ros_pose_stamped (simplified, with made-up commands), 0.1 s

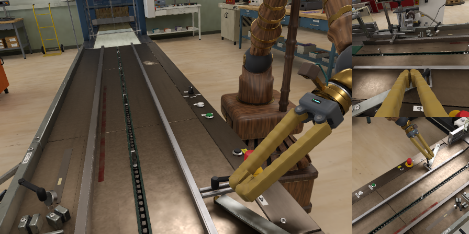R 417 982 69, 78 26 -57, 31 -95 0, 0. Camera 559 1362 412, -6 -90 -44, -99 9 -7
pose: {position: {x: 0.4168, y: 0.9818, z: 0.0691}, orientation: {x: -0.876, y: -0.138, z: -0.457, w: 0.074}}
gripper: {position: 0.0000}

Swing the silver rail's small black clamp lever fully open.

pose: {position: {x: 0.4131, y: 0.9670, z: 0.0697}, orientation: {x: -0.870, y: -0.168, z: -0.454, w: 0.090}}
